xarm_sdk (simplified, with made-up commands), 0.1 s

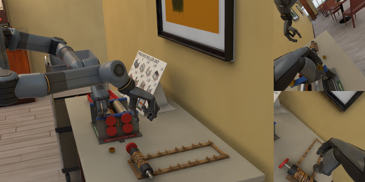R 656 -339 188, -1 0 -100, 99 17 -1, 34, tips 17 21 124, 26 72 125, 6 72 124, -13 40 67. L 508 -79 126, 0 -1 -100, -26 97 -1, 20, tips 19 -28 123, 25 -65 124, 6 -65 124, -14 -43 56. Base. Camera 456 -1486 666, 15 94 -31, 98 -18 -8
right.set_servo_cartesian([655.7, -338.8, 188.1, -179.4, 0.1, 99.7])
right.set_gripper_position(305)
right.move_thumb(16.6, 21.0, 123.5)
right.move_index(25.8, 71.7, 124.8)
right.move_middle(5.6, 72.1, 124.3)
right.move_ring(-13.1, 40.3, 66.7)
left.set_servo_cartesian([508.2, -78.5, 126.2, -179.6, -0.2, -164.9])
left.set_gripper_position(175)
left.move_thumb(19.1, -28.5, 123.2)
left.move_index(25.2, -64.9, 124.2)
left.move_middle(5.6, -64.6, 124.2)
left.move_ring(-13.6, -42.9, 56.0)
base.move(0.0, 0.0, 0.0)

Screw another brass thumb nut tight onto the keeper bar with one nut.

right.set_servo_cartesian([655.1, -338.8, 188.4, -179.4, 0.2, 99.7])
right.set_gripper_position(307)
right.move_thumb(17.0, 20.4, 123.4)
right.move_index(26.2, 72.3, 124.8)
right.move_middle(5.6, 72.0, 124.3)
right.move_ring(-13.2, 40.3, 66.5)
left.set_servo_cartesian([508.6, -79.7, 125.5, -179.8, 0.0, -155.8])
left.set_gripper_position(214)
left.move_thumb(19.1, -26.0, 122.7)
left.move_index(25.2, -69.1, 124.2)
left.move_middle(5.6, -68.2, 123.7)
left.move_ring(-13.4, -42.7, 56.2)
